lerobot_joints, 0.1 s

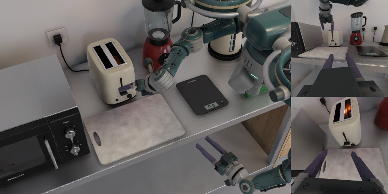R joints 83 9 -90 51 40 -98 -41, 512 -235 191, 32 -66 -68, -91 -2 -41, 80. L joints 49 42 -106 66 -153 -61 -151, 336 58 88, 24 -97 0, -97 -24 4, 40. Torso joints 679. Camera 828 695 1185, -26 -63 -73, -91 40 -3
{"right_j1.pos": 82.8, "right_j2.pos": 9.2, "right_j3.pos": -90.2, "right_j4.pos": 51.0, "right_j5.pos": 39.7, "right_j6.pos": -98.0, "right_j7.pos": -41.2, "right_grip.pos": 100, "left_j1.pos": 48.8, "left_j2.pos": 42.0, "left_j3.pos": -106.5, "left_j4.pos": 66.2, "left_j5.pos": -153.4, "left_j6.pos": -60.7, "left_j7.pos": -151.3, "left_grip.pos": 50, "t1.pos": 678.9}

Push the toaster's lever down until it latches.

{"done": true}
